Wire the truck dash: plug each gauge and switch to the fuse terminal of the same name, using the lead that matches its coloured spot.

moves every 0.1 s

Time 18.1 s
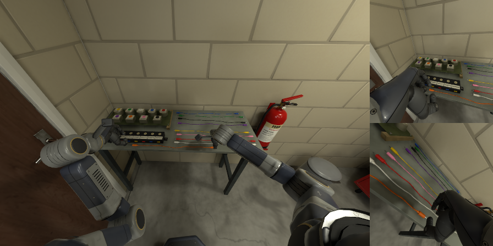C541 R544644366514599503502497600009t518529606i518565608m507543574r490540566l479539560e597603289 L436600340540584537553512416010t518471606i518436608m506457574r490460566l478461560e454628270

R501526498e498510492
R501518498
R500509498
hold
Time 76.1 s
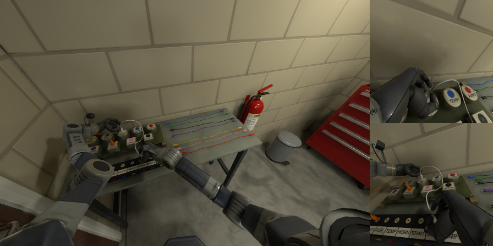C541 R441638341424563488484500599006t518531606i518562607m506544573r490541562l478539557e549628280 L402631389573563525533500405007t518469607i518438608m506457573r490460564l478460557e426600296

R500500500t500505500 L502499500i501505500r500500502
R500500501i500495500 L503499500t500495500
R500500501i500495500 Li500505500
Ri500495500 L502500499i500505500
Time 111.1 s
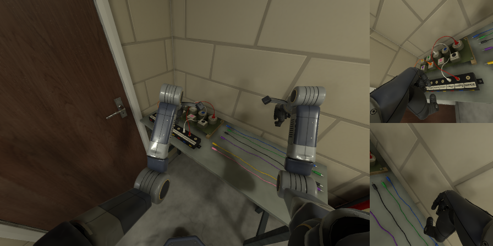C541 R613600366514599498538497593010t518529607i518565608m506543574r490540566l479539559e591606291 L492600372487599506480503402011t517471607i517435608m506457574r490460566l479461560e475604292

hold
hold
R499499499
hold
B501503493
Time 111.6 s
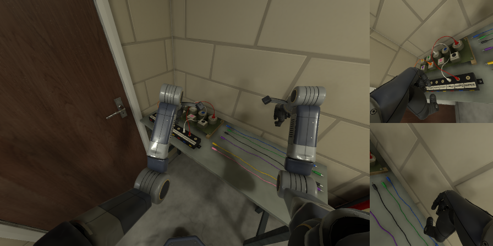C541 R613600366514599498537497593010t518529607i518565608m506543574r490540566l479539559e591606291 L492600372487599506480503402011t517471607i517435608m506457574r490460566l479461560e474604292

B502508482
B503515469
B505520458
B507524448
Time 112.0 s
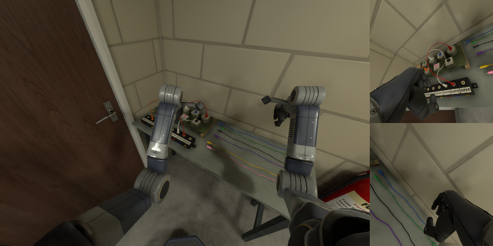C541 R613600366514599498537497593010t518529607i518565608m506543574r490540566l479539559e591606293 L492600372487599506480503402011t517471607i517435608m506457574r490460566l479461560e474604291

B508528440
B508531433
B509533428
B510534426
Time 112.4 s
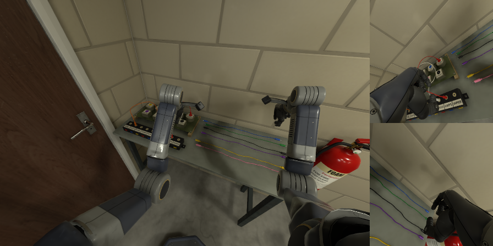C541 R613600366514599498537497593010t518529607i518565608m506543574r490540566l479539559e591606293 L492600372487599506480503402011t517471607i517435608m506457574r490460566l479461560e474604291

B510534426
B509532429
B509530433
B508528439
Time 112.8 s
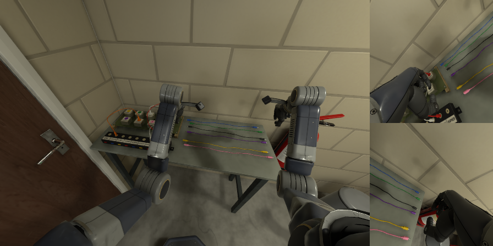C541 R614600366514599498537497593010t518529607i518565608m506543574r490540566l479539559e591606293 L492600372487599506480503402011t517471607i517435608m506457574r490460566l479461560e475604291

B506524447
B505519458
B504514469
B502509481
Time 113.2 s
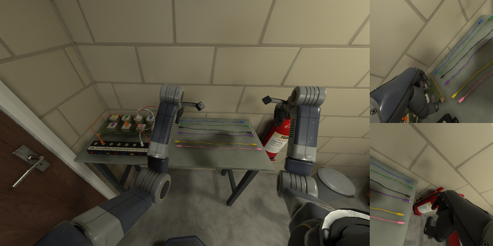C541 R614600366514599498537497593010t518529607i518565608m506543574r490540566l479539559e591606291 L492600372487599506480503402011t517471607i517435608m506457574r490460566l479461560e475604291

hold
hold
hold
hold
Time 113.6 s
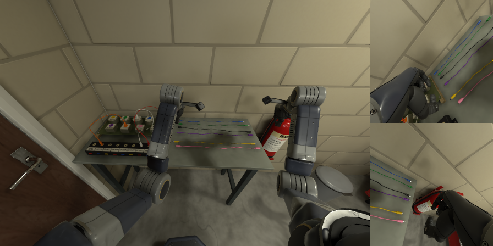C541 R614600366514599498537497593010t518529607i518565608m506543574r490540566l479539559e591606291 L492600372487599506480503402011t517471607i517435608m506457574r490460566l479461560e474604292

hold
R498500499 L498501499
R498508498 L498509498
R499519497 L497519497
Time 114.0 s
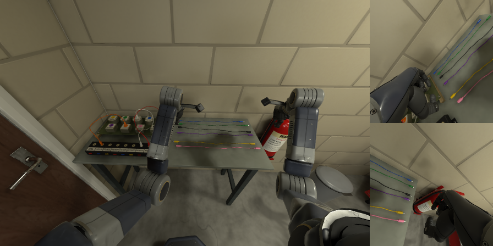C541 R613603366514599498537497593010t518529607i518565608m506543574r490540566l479539559e591607290 L492603371487599506480503402011t517471607i517435608m506457574r490460566l479461560e474605291

R499530497 L496530496
R498540497 L494540495500501500500
R498549496 L493549495
R498555495 L493555494
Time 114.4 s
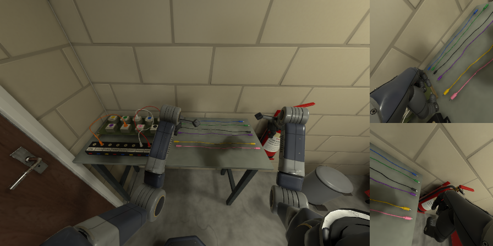C541 R613622365514599498537497593010t518529607i518565608m506543574r490540566l479539559e586617282 L490622370487599506479503402011t517471607i517435608m506457574r490460566l479461560e470615283

R497553496 L494554495501501500500
R498548496 L496549496
R498541496 L498541498
R498534497500499499500 L499534499
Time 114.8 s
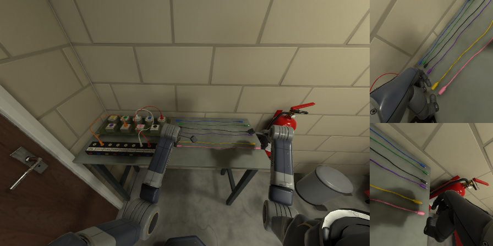C541 R612643364514599498537497593010t518529607i518565608m506543574r490540566l479539559e579626273 L489643369487599507479504402011t517471607i517435608m506457574r490460566l479461560e465624274

R499525498 L499526499
R499518498 L499518499
R499509498 L499509499
L499502499
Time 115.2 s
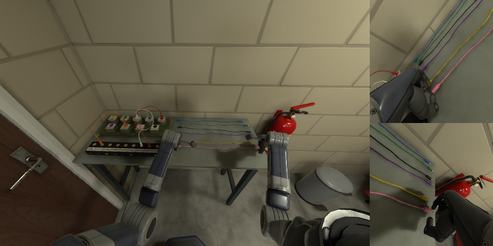C541 R612650363515599498536497593010t518529607i518565608m506543574r490540566l479539559e576628270 L488650369487599507478504402011t517471607i517435608m506457574r490460566l479461560e464626271

L499499499500500499500
hold
hold
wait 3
R500499499 L500498499
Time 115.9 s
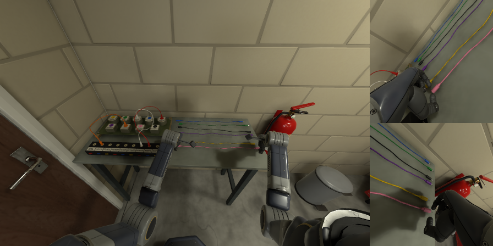C541 R612650363515599498537497593010t518529607i518565608m506543574r490540566l479539559e576628270 L488650369488599506479504402011t517471607i517435608m506457574r490460566l479461560e464626271

hold
hold
hold
R498501503 L501503502
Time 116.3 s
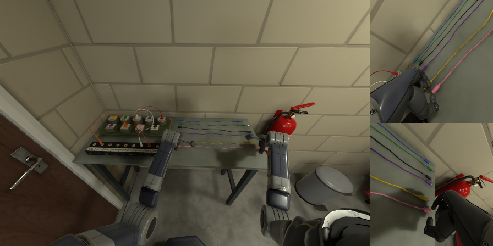C541 R613650363515599498537497593010t518529607i518565608m506543574r490540566l479539559e576628270 L489650369488599506479504402011t517471607i517435608m506457574r490460566l479461560e464626271

R498505506501501500500 L504507505
R498507507 L504509506
R498509505e504498502 L503509504
R499509502500500500500 L501509502
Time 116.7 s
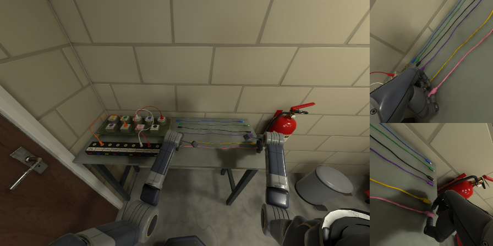C541 R612654366515599498537496593010t518529607i518565608m506543574r490540566l479539559e577627271 L491654372488599506478503402011t517471607i517435608m506457574r490460566l479461560e465625272

R499509500 L500509500
R499507499 L499507498
R499504499 L499505498
R499501499
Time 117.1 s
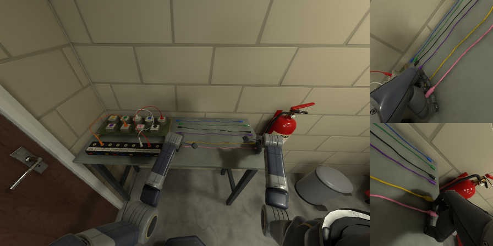C541 R612656367515599498537496593010t518529606i518565608m506543574r490540566l479539559e577628271 L491656372488599507479504402011t517471606i517435608m506457574r490460566l479461560e465625272

Lt500499500
Ri500499500 Li500501500
hold
hold
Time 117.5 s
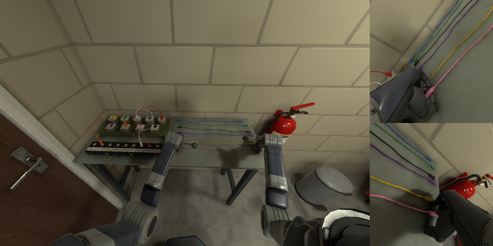C541 R612656367515599498537496593010t517529606i518565608m506543574r490540566l479539559e577628271 L491656372488599507479504402010t517471606i518435608m506457574r490460566l479461560e465625272

hold
hold
hold
hold
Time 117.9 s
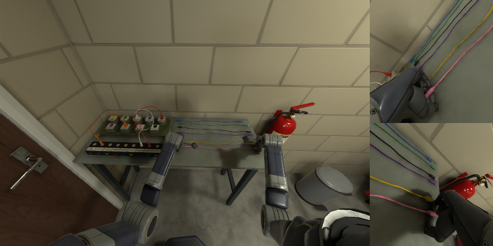C541 R612656367515599498537496593009t517529606i518565608m506543574r490540566l479539559e577628271 L491656372488599507479504402010t517471606i518435608m506457574r490460566l479461560e465625272

R498500497500495500500t500505500i500495500 Lt501495500i501505500
R497500495500490500500
R496500495500488500500i501495500 L499501499t500496500
R496500495500489500500i501495500 Li500505500
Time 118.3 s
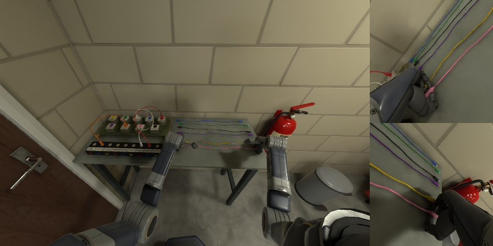C541 R611656366515599500526496597003t517534606i518560608m506543574r490540566l479539559e577628269 L491656372488599507479504402003t518466606i518440608m506457574r490460566l479461560e465625272

Rt500501500i501495500 Lt500499500
R499500498499498498500i499500500 L499501499500500502500t500501500i499500500
R498500499497500490500t500500499i500499499 L499501499502499510500t500499499i500502499m500500499r500500499l500500499
R498500499496501481500t500501498i500498498m500500497r500500497l500500497 L499501498504499519500t500497498i500504498m500500497r500500497l500500497
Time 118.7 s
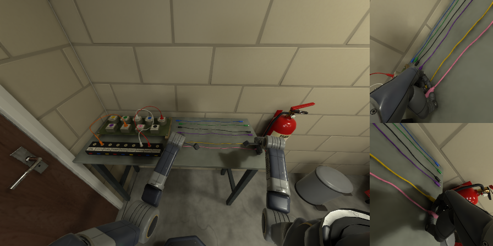C541 R611656365525597498521497598001t517534606i518558607m506543574r490540566l479539559e577628268 L490656372478597509479504402002t518466606i518442607m507457574r490460566l479460559e465625273

R498500499495501477500 L500501498505499523500i501504499
R498499499495501477500t501503499i501496499m500500497r500500497l501500497 L500500498505499524500m500500497r500500497
R498499500495501476500i500497500m500500497r500500497l501501498 L500500498505499524500m500500497r500500497l501499498
R498499500495501476500t500502500m500500497r500500497l501501498 L500501499505499524500t500497499i500503499m500500497l501499498
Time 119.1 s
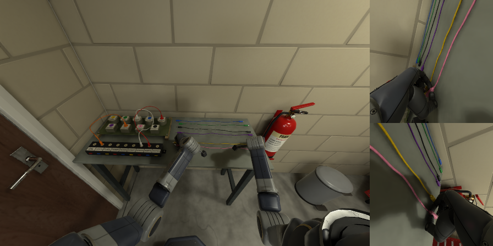C541 R612655365553584492521497598001t518534605i519557607m506543570r490540562l479540556e573630268 L490656372449585514479504402001t518466605i519443607m507457570r490460562l479460556e468623274

R499500500495501476500m500500497l500500498 L500501499505499524500m500500497r500500497l500499498
R499499500496501477500m500500497r500500497l500500498 L499500499505499522500
R497493500497501486500t500503499i500496499m500500497r500501498 L500495498503500514500i501504499m500500497r500499498l500500498
R495484500499500495500 L501488498501500505500
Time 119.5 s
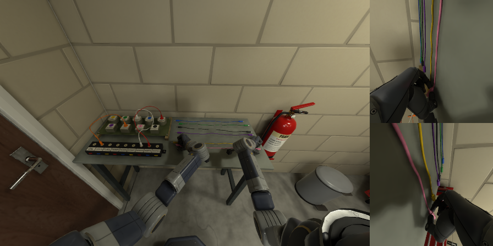C541 R612653365575564486521497598001t518534606i518557608m506543566r490541559l479540553e571630268 L489654372426564519479503402001t517465606i519443607m507457566r490460559l479459554e471620276

R493471501i501496498m500501498r499501499l500501499 L503478498
R488462501501500502500 L503470499500500499500m500499499r499499499l500499499
R477456501502501508500 L498462501501499495500
R466454500504501513500t500504499r500501499e504489521 L491456505502497490500
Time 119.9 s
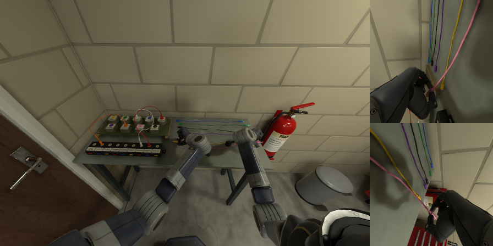C541 R604637366570571488521496598001t518534606i519557608m506544565r490541558l478541552e572628273 L490640373429568519480506402001t517465606i519443608m507456565r490459558l478459553e472619277

R458454500505501516500 L483452509502496484500
R456454500505501518500 L477450512503495480500
R455454499505501519500 L474449513503495479500e501489513
R454455499505501520500 L473450513503495479500
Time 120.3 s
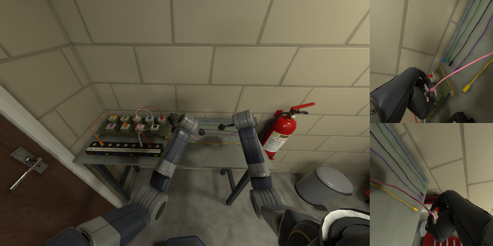C541 R584617366548588493524494597001t517535606i519557608m506544565r490542557l478541552e572622284 L481618378451586517490514402001t517465606i519443608m507456565r490459558l478458553e472616282

R453458499505501521500 L473454513503495478500
R451463499505501521500 L473460514504495477500
R447475500505502522500 L473473514504494476500
R442486500506502524500 L473486514504494476500
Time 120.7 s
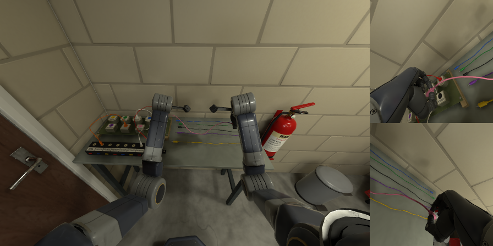C541 R560605366516599501527495596001t517535606i519557608m506544565r490542557l478541552e565615295 L471604385483597520505521402001t517465606i519443608m507456565r490459558l478458553e471609289

R440493500507501524500 L473494514504494476500
R441496500507501524500 L474496514504494475500
R441497500506501524500 L474496513504495475500
R441497500506501524500e480507493 L474497513504495476500
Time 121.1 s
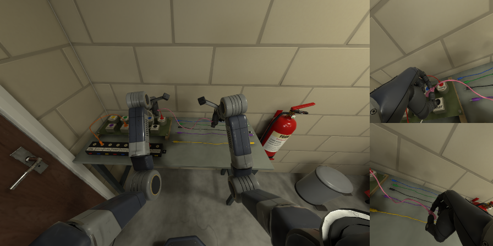C541 R532603367479597510530496595001t517535606i519557608m506544565r490542557l478541552e554617295 L461602392518595525521521405001t517465606i519443608m507456565r490459558l478458553e467607292

R440497500507501524500 L475498513504494476500
R440498500507501525500 L475498513504494475500
R440499500507501525500 L476498513504494475500
R442499500507502524500 L476498513504494476500
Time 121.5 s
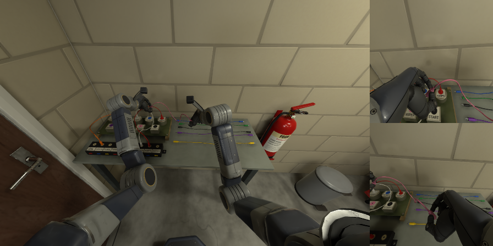C541 R504602368446581520533498594001t517535606i519557608m506544565r490542557l478541552e546622289 L451601399549580533537515408001t517465606i519443608m507456565r490459558l478458553e462605295

R444499500506501523500 L478498512504495478500
R448499500506501522500 L480498510504495481500
R454500500505501519500 L484499508503496483500
R461500500505501516500 L487499507502497485500
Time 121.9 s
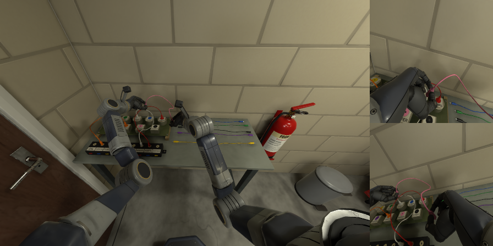C541 R481601368424559527534501594001t517535606i519557608m506544565r490542557l478541552e540626281 L444600404568561541546507412001t517465606i519443608m507456565r490459558l478458553e458602298

R469499500504501513500 L490499506502497489500
R477499499503500510500 L492499504502497492500
R488499499 L496499501501499495500
hold
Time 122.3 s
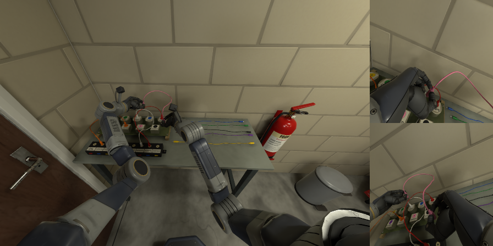C541 R473600369418549529534502594001t517535606i519557608m506544565r490542557l478541552e538627278 L441600406573553544549504413001t517465606i519443608m507456565r490459558l478458553e456601299

hold
R502499499500500501500 L501499499
hold
R501500499
hold
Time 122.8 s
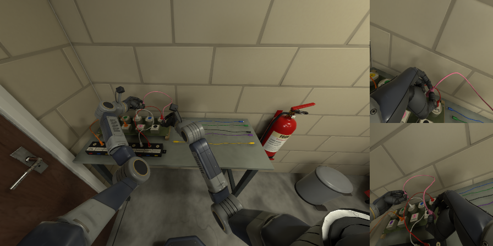C541 R473600369417548529534503594001t517535606i519557608m506544565r490542557l478541552e538627278 L440600406573553544549504413001t517465606i519443608m507456565r490459558l478458553e456601299

hold
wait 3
R502500499 L502499498
hold
Rt501503499i501495497
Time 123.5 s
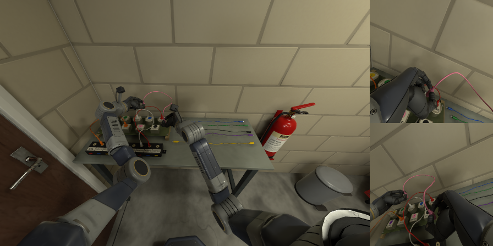C541 R473601369417548529534503594001t517535606i519557608m506544565r490542557l478541552e539627278 L441600406573553544549504413001t517465606i519443608m507456565r490459558l478458553e456601299

hold
hold
B499504499
B498516496
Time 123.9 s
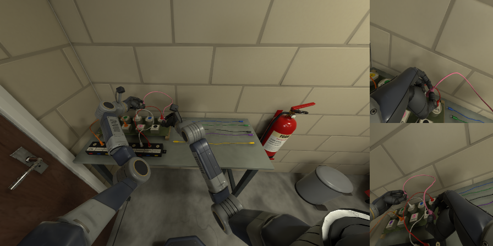C542 R473601369417548529534503594001t518535606i519557608m506544565r490542557l478541552e538627278 L440600406573553544549504413001t517465606i519443608m507456565r490459558l478458553e456601299

B496531493
L495500498 B495540492
B495539492
B496529494
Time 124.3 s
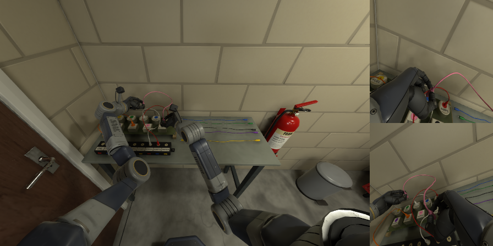C541 R473601369418549529534502594001t518534606i519557608m506544565r490542557l478541552e542627279 L441600406573552544549504413001t517465606i519443608m507456565r490459558l478458553e460601300

R505500500500501500500 B498514497
hold
R510499501500500501500
hold
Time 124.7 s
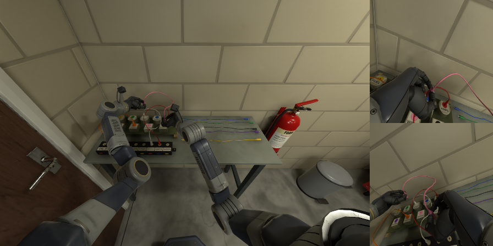C542 R474601369417548529535503594001t518534606i519557608m506544565r490542557l478541552e537627278 L441600406573553543549504413001t517465606i519443608m507456565r490459558l478458553e455601298

hold
hold
hold
hold
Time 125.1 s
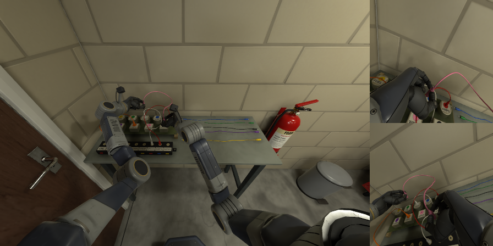C541 R473601369418549529535502594001t518534606i519557608m506544565r490542557l478541552e539627278 L441600406573553544549504413001t517465606i519443608m507456565r490459558l478458553e457601299

hold
hold
hold
hold
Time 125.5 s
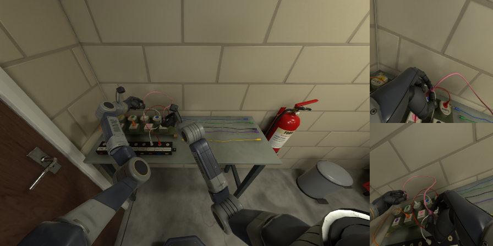C541 R473601369418549529535502594001t518534606i519557608m506544565r490542557l478541552e538627278 L441600406573553544549504413001t517465606i519443608m507456565r490459558l478458553e456601299

hold
hold
R501508494501500501500 L501507499
R501519490502500502500 L501517499
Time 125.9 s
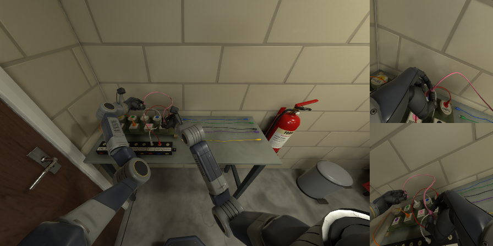C541 R473603367417548530535502594001t518534606i519557608m506544565r490542557l478541552e539628276 L441603406573553544549504413001t517465606i519443608m507456565r490459558l478458553e456602298

R500530487503500503500 L501527499500500499500
R500539487503500503500 L501534499501500498500
R500546491 L501537499
R500547496 L502538500500500499500
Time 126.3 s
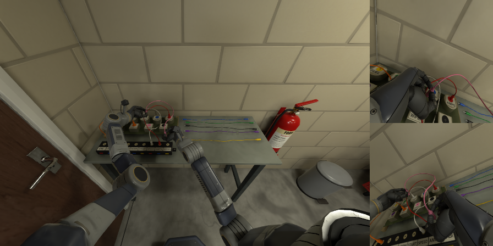C541 R473621364416544531534500594001t518534606i519557608m506544565r490542557l478541552e544634264 L441618406574551544549504413001t517465606i519443608m507456565r490459558l478458553e456607295

R501542499 L502535500500500499500
R501535499 L501529500
R501527499501501500500 L501522499500499499500
R501519498 L501514499
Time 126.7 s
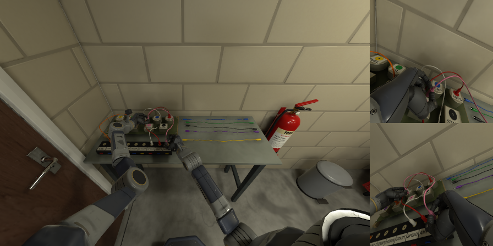C541 R473636363416544532535500594001t518534606i519557608m506544565r490542557l478541552e547635258 L442630407575550544550503413001t517465606i519443608m507456565r490459558l478458553e454609293

R501509499500500500500 L501507498
hold
hold
R500499499 L501499499
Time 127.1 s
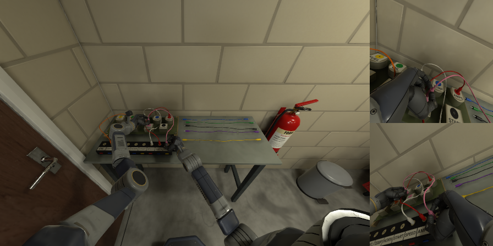C541 R473638364416544531535500594001t518534606i519557608m506544565r490542557l478541552e547635257 L442631407574550544550503413001t517465606i519443608m507456565r490459558l478458553e454610293

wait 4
L500499499
R500499499
hold
L500498499
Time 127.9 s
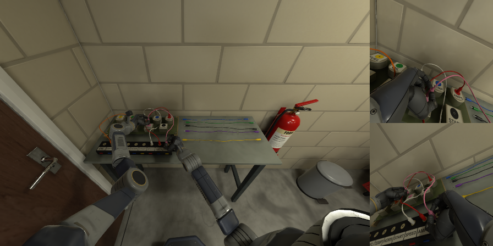C541 R473637364416544531535500594001t518534606i519557608m506544565r490542557l478541552e547635258 L442631407574550544550503413001t517465606i519443608m507456565r490459558l478458553e454610293

hold
hold
R501502500 L501502499500501499500
R501504501 L501504499
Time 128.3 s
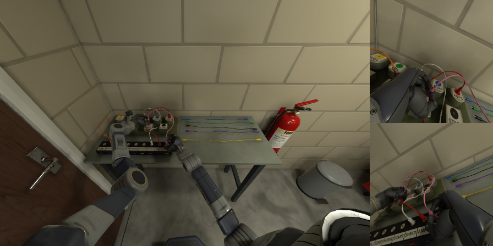C541 R473638364416544531535500594001t518534606i519557608m506544565r490542557l478541552e547635258 L442632407575549544549502413001t517465606i519443608m507456565r490459558l478458553e454610293

R501503504 L501505499500500499500
R500502507501500500500 L501505499
R500501509 L501504498
R500499508 L500503498
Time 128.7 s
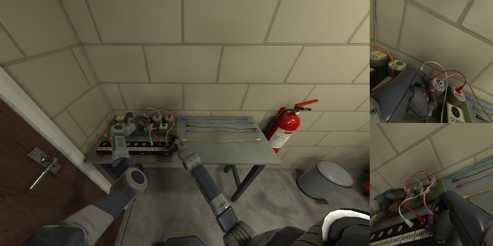C541 R473639367416544532535499594001t518534606i519557608m506544565r490542557l478541552e546635260 L442634407576549544549502413001t517465606i519443608m507456565r490459558l478458553e453610293

R501499506
R501499503 L498501498
R500500501 L498500497
R500501500 L498500497
